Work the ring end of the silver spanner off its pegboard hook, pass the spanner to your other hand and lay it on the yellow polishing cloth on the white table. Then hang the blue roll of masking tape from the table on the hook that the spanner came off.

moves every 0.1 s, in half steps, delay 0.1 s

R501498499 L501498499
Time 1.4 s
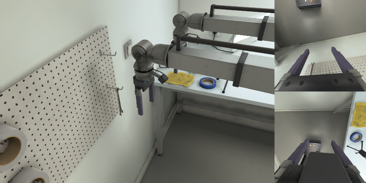C535 R540640490500600500552500585080e561577477 L495640418500600500448500415080e516577405

R501500499 L501500499
R501504499 L501504499
R501512499e500516500 L501512499e500516500
R501522499e500524500 L503522500e500524500
R501532499e500534500 L503532500e500534500
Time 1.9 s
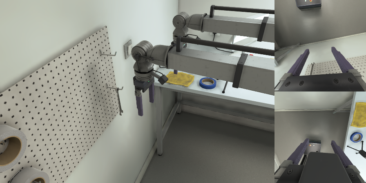C535 R540642490500600500552500585080e561580477 L495642418500600500448500415080e516580405

R501538499e500542500 L503538500e500542500
R501544499e500544500 L501544499e500544500
R501552499e500548500 L501552499e500548500
R501560499e500548500 L501560499e500548500
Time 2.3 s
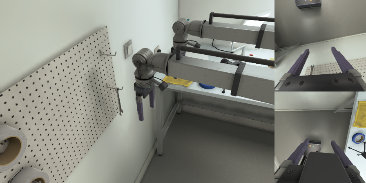C535 R540650490500600500552500585080e561588477 L495650418500600500448500415080e517588405

R503558500e500548500 L501558499e500548500
R503560500e500548500 L501560499e500548500
R503560500e500548500 L501560499e500548500
R501558499e500548500 L501558499e500548500
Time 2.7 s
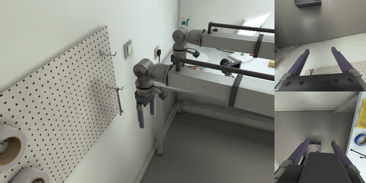C535 R540661490500600500552500585080e561598477 L495661418500600500448500415080e516598405

R501558499e500548500 L501558499e500548500
R501558499e500548500 L501558499e500548500
R501558499e500548500 L501558499e500548500
R501558499e500548500 L501558499e500548500
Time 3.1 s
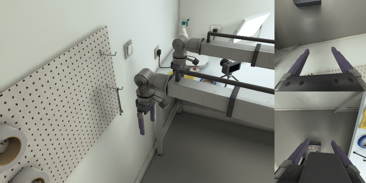C535 R540671490500600500552500585080e561608477 L495671418500600500448500415080e516608405

R501558499e500548500 L503558500e500548500
R501558499e500548500 L503558500e500548500
R501560499e500548500 L503560500e500548500
R501560499e500548500 L501560499e500548500
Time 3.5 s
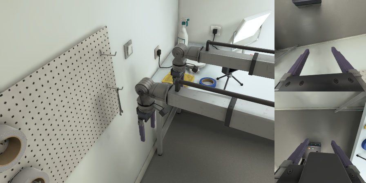C535 R540680490500600500552500585080e561618477 L495680418500600500448500415080e517618405

R501560499e500548500 L501560499e500548500
R501560499e500548500 L501560499e500548500
R503558500e500548500 L501558499e500548500
R503558500e500548500 L501558499e500548500
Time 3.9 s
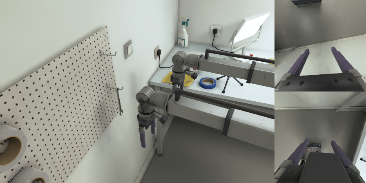C535 R540690490500600500552500585080e561628477 L495690418500600500448500415080e517628405

R503560500e500548500 L501560499e500548500
R501558499e500548500 L501558499e500548500
R501558499e500548500 L500558500e500548500
R501558499e500548500 L500558500e500548500
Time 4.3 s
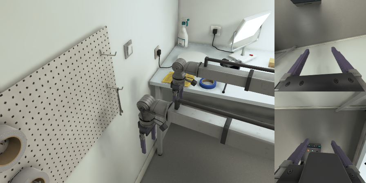C535 R540701490500600500552500585080e561638477 L495701418500600500448500415080e516638405

R500560500e500548500 L501560499e500548500
R500560500e500548500 L503560500e501548499
R501560499e500548500 L503560500e500548500
R501558499e501548499 L501558499e500548500
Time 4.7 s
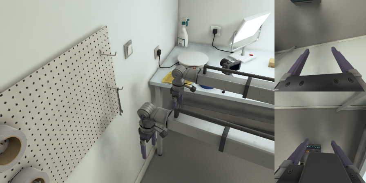C535 R540710490500600500552500585080e561648477 L495710418500600500448500415080e516648405

R501554499e500548500 L501554499e500548500
R501548499e500548500 L501548499e500548500
R501540499e500542500 L500540500e500542500
R501528499e500530500 L501528499e500530500
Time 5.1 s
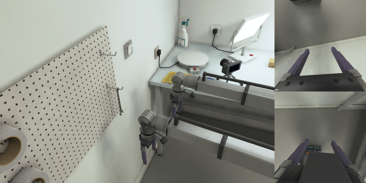C535 R540721490500600500552500585080e561658477 L495721418500600500448500415080e516658405

R501514499e500516500 L501514499e500516500
hold
hold
hold
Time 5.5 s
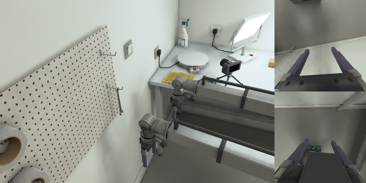C535 R540723490500600500552500585080e561660477 L495723418500600500448500415080e516660405

R496498501501498507460 L506498500501496496460
R490498504504496513460 L511498503504492490460
R482494507507494521460 L518496504508486483460
R476490507507492527500 L524492507510482479460
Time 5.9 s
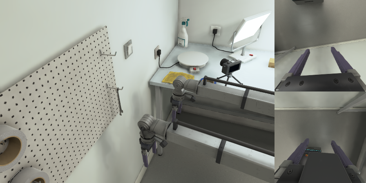C535 R538723491493600502550502586080e564660476 L497723418506600503452505412067e515660404

R473486507509490531500 L527488510511478474467
R472484506509490531463 L528486511514476472500
R472480506509490531500 L527482515515474470500
R472476506510490532500 L527478518514474472500
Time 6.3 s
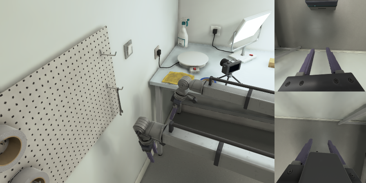C535 R532720492472596506543507590046e571660475 L502721421523596514469521407034e510660400

R473470505510492532500 L524474524514474472500
R473466502509492531500 L521470524514476472500
R475464500509490531500 L517466525514476472500
R476460499509490531500 L514464528512476470500
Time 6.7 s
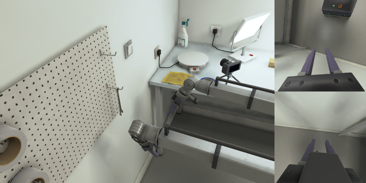C535 R526715493452587510536510593036e577660473 L506716426537588528491533406034e505660397

R477458497509490531500 L513462530512474470500
R480454495507490532500 L509458531514474472500
R482452493510490532500 L505456530515474470500
R483448492510490532500 L502452530515476470500
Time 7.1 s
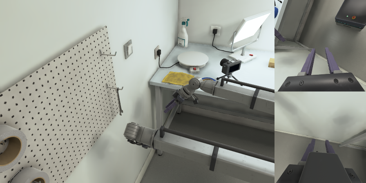C535 R521706492431572511526511596036e584660471 L508707432549575545518542411034e500660394

R486446489509490531500 L497450531514476472500
R490442490507490532500 L495448531514476472500
R493440487507490532500 L489446531514474472500
R497438486510490532500 L485446530514474472500
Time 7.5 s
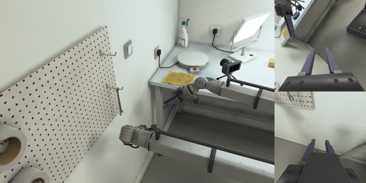C535 R519695490417555509517510598036e591660470 L506698439553560560541544420034e496660391

R500438483510490532500 L480446528514476472500
R503436483507490532500 L478444529515476470500
R507434482507492532500 L471442527515476470500
R511432480509492531500 L466442526514476472500
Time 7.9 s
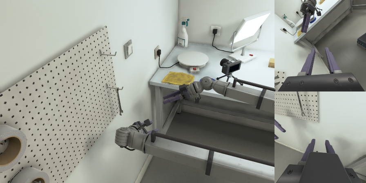C535 R519684487408538506510508599036e597660468 L501689444553545572559541431034e492660389

R515430479509490531500 L461440523514476472500
R518430479509490531500 L459440522514474472500
R521434479509490531500 L452442520515474470500
R524440479507492527500 L448442519515474470500
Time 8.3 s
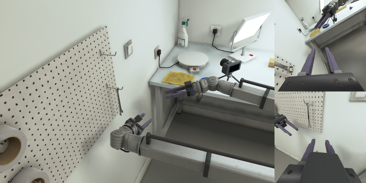C535 R523672483402518502502503600036e604660466 L493678448546528584577533446034e487660386

R520454483506494520500 L442444516515474470500
R514468489503496514500 L439446513514476472500
L434446513514476472500
L429446512514474472500
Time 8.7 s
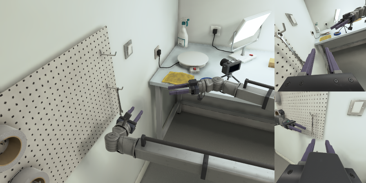C535 R525665480400508499499500600036e607660465 L480667451535511593591521463034e482660384

R501496499501500501500 L428450511514474472500
L428454511512476473500
L434460513512480476500
L444466515510484482500
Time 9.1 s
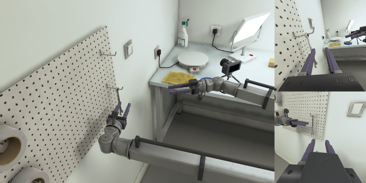C535 R525665480400507499499500600036e608660465 L465658454519496598598504481034e477660384

L463476517507488487500
L480484517504492493500
L493492513
hold
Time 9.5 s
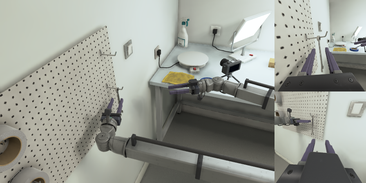C535 R525665480400507499499500600036e607660465 L460656457515493599599500485034e475660386

hold
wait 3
L504496499
R503496497
hold
